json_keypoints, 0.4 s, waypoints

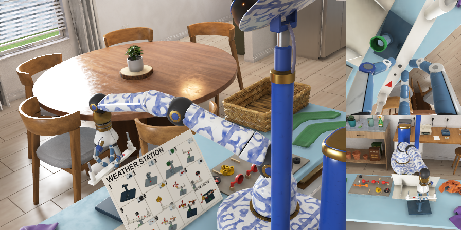R 659 206 182, -1 -1 -100, 99 14 -1, 30, tips 0 -28 147, 19 11 145, -13 12 146. Base. Camera -583 975 1048, 67 -60 -43, -70 -71 -10
{"arm": {"points": [659.4, 207.8, 301.8, 634.1, 202.9, 182.0, 683.1, 209.9, 181.6], "thumb": [0.0, -28.4, 146.9], "index": [19.2, 11.4, 144.8], "middle": [-13.0, 11.8, 146.3]}, "base": [0.0, 0.0, 0.000]}

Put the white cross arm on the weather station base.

{"arm": {"points": [659.9, 196.9, 293.2, 642.6, 202.1, 173.3, 677.4, 205.5, 173.5], "thumb": [0.0, -20.9, 144.5], "index": [18.6, 10.6, 144.5], "middle": [-7.4, 4.2, 142.7]}}
